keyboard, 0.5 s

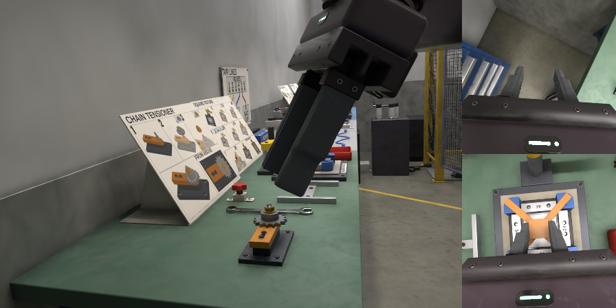R 254 212 1250, -52 84 17, 31 0 95, 29. L 37 65 281, -50 87 -3, -7 0 100, 48. Base. Camera 319, -1 18 98, 100 8 0

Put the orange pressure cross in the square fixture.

R> f4 s1 x14
